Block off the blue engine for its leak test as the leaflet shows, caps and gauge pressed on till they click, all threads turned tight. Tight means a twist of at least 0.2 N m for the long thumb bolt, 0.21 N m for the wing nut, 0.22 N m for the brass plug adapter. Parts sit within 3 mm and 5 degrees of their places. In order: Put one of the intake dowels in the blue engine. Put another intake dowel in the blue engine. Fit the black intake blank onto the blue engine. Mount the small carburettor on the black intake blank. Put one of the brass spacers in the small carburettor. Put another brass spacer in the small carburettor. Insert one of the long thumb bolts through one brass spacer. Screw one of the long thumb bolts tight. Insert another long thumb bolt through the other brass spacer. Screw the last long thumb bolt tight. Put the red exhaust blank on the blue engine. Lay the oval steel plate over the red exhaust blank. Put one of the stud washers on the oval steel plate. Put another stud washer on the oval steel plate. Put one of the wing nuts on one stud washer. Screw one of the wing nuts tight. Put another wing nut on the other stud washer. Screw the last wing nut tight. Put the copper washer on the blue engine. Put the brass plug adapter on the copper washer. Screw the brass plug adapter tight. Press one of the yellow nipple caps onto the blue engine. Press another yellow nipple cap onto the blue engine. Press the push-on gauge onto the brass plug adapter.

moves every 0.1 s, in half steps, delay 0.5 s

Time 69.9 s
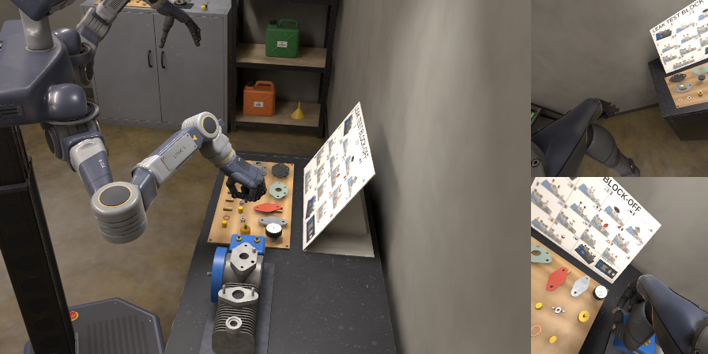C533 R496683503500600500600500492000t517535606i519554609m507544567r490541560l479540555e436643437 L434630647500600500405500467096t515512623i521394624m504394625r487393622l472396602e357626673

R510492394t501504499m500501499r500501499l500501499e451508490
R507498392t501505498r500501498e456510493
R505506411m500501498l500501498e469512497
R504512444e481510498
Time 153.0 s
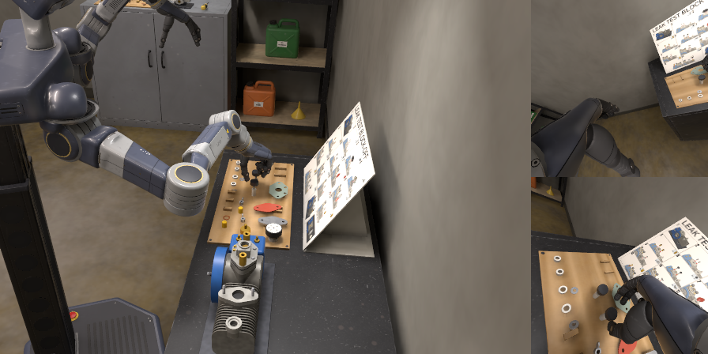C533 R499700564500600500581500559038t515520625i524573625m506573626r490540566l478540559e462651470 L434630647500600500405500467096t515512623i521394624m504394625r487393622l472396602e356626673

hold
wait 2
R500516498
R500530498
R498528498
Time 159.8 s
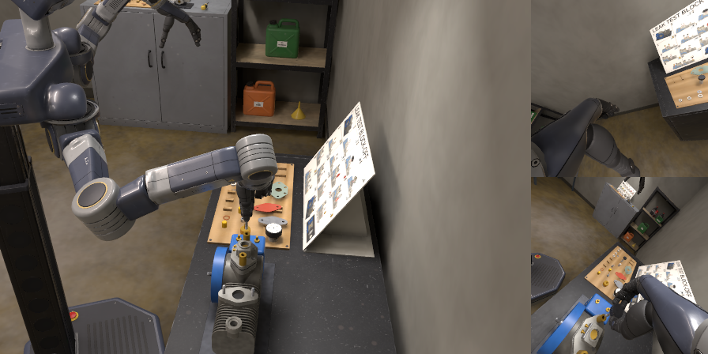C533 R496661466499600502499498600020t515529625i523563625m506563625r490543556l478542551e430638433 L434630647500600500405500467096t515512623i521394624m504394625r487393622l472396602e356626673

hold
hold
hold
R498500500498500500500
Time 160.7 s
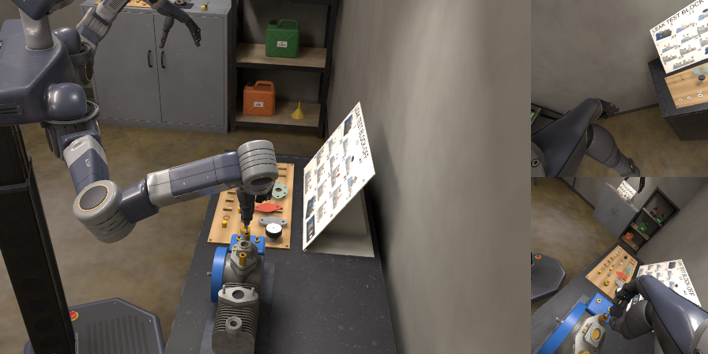C533 R496664466498600502499498600020t515529625i523563625m506563625r490543556l478542551e430640433 L434630647500600500405500467096t515512623i521394624m504394625r487393622l472396602e356626673

R496508501
hold
R498500498
R498502500
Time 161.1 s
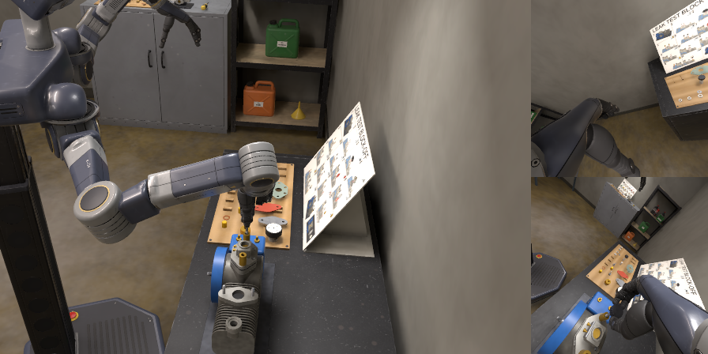C533 R496665466498600501499499600020t515529625i523563625m506563625r490543556l478542551e431641433 L434630647500600500405500467096t515512623i521394624m504394625r487393622l472396602e356626673

R498504500
hold
R496504501t499509497i500495498m500496499
R496506501
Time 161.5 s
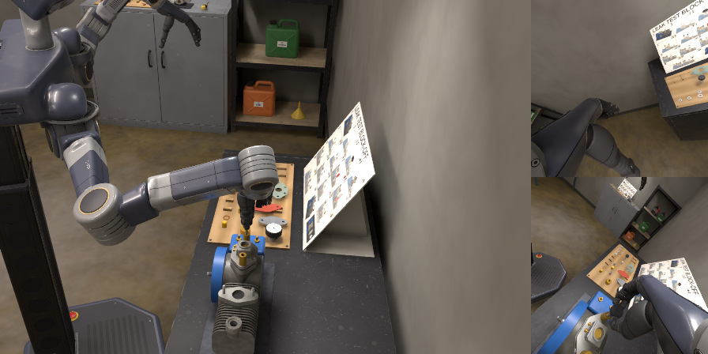C533 R496667466498600501499499600020t515529625i523563625m506563625r490543556l478542551e430642433 L434630647500600500405500467096t515512623i521394624m504394625r487393622l472396602e356626673

R498508498
R498508500
R496508501
R496506501t502509498i499497499
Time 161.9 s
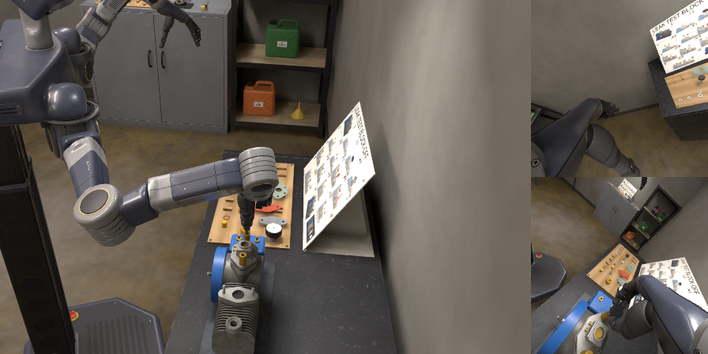C533 R496668466498600501499499600020t515529625i523563625m506563625r490543556l478542551e430642433 L434630647500600500405500467096t515512623i521394624m504394625r487393622l472396602e356626673

R496506501
R498508500
R498508500
R496508501
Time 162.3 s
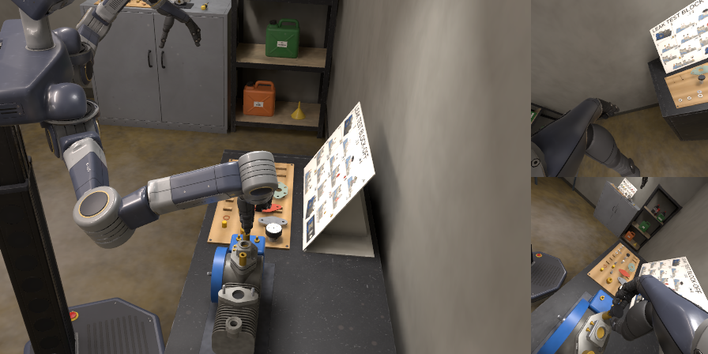C533 R496670466498600501499499600019t513529624i524562625m506563625r490543556l478542551e430643433 L434630647500600500405500467096t515512623i521394624m504394625r487393622l472396602e356626673

R496508501
R496508501
R498508500
R498508500t501511497i499495499
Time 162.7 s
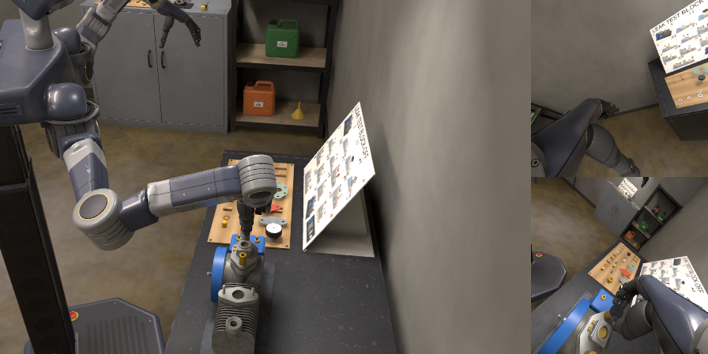C533 R496672466498600501499499600019t514529624i524563625m506563625r490543556l478542551e429645433 L434630647500600500405500467096t515512623i521394624m504394625r487393622l472396602e356626673

R498508500498500500500t502512497m500495498
R498506500t502514497i499494499
hold
hold
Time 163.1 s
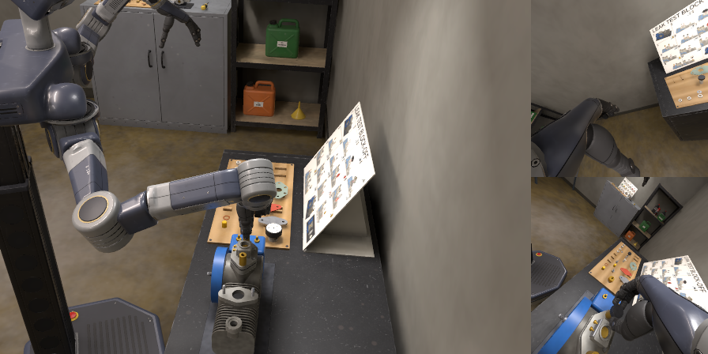C533 R496674466498600501499499600019t514529624i524563625m506563625r490543556l478542551e429646433 L434629647500600500405500467096t515512623i521394624m504394625r487393622l472396602e356626673

hold
R498506500500506500500
R498504500500540500500
R498502500498576500500
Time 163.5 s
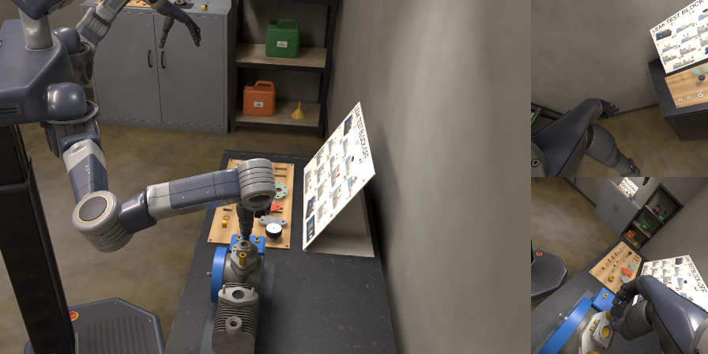C533 R496674466498600501499499600019t514529624i524562625m506562625r490543556l478542551e429646433 L434630647500600500405500467096t515512623i521394624m504394625r487393622l472396602e357626673

R498502500498592500500
R498502500500596500500
R498502500500598500500
R498502500498596500500
R498502500498596500500
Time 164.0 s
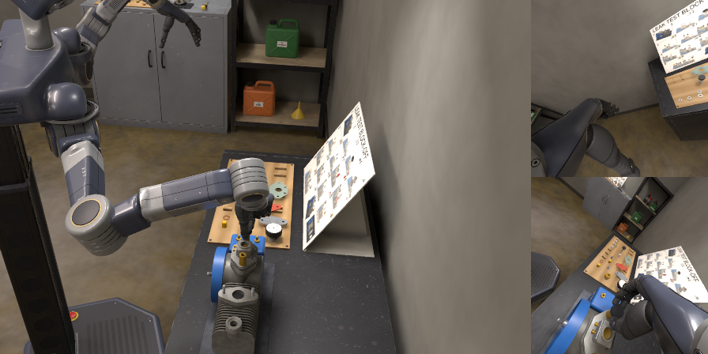C533 R496674466498600500518500598019t514529624i524562625m506563625r490543556l478542551e426647432 L434630647500600500405500467096t515512623i521394624m504394625r487393622l472396602e357626673

R498502500500596500500
R498502500500584500500
R498502500500550500500
Rt504513496i499494498m500494498
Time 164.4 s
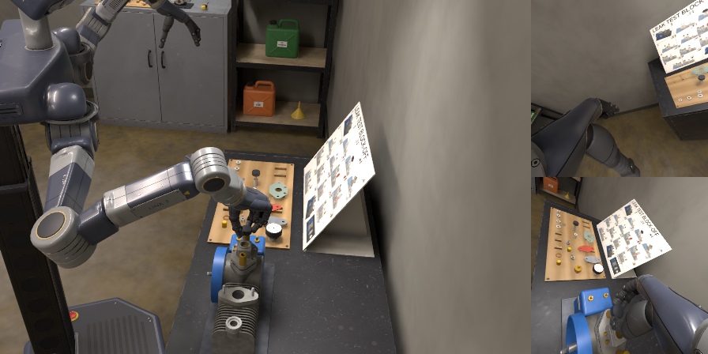C533 R496674466498600500578501563018t514529624i524562625m506563625r490543556l478542551e412652428 L434630647500600500406500467096t515512623i521394624m504394625r487393622l472396602e357626673

hold
hold
R498500500t502509498i499496499m500496499
Rt500502500i500499500m500499500
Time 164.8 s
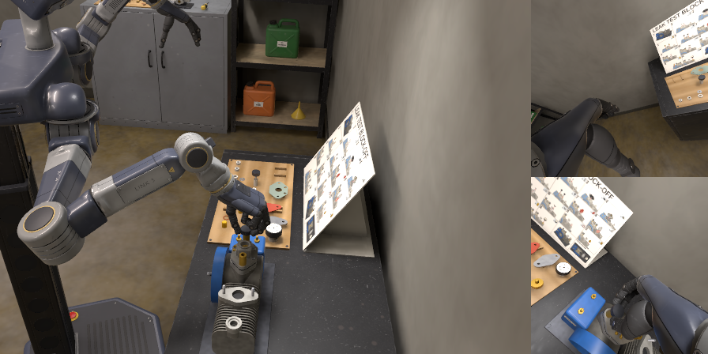C533 R496674466498600501600502505018t513529624i524562625m506563625r490543556l478542551e407648426 L434630647500600500406500467096t515512623i521394624m504394625r487393622l472396602e357626673

Rt499499500i500501500m500501500
Rt500498500i500502500m500503500
Rt500497500i500504500m500504500
Rt500495500i500506500m500505500r500499501l500500501
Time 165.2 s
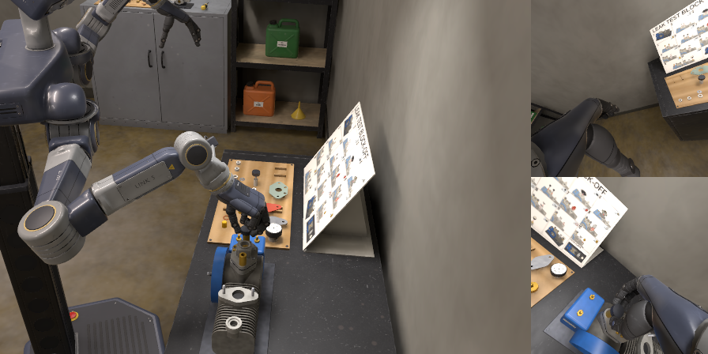C533 R496674466498600501600502502019t514529624i524562625m506563625r490543556l478542551e407648426 L434630647500600500405500467096t515512623i521394624m504394625r487393622l472396602e357626673

Rt501496500r500497503l501498503
Rt501498500r500498506l501497504
R495498495500500498500m501501500r500499506l500499504
R484494475497500497500i499501500r500500503l500499503
R476492456497500497500r500500502
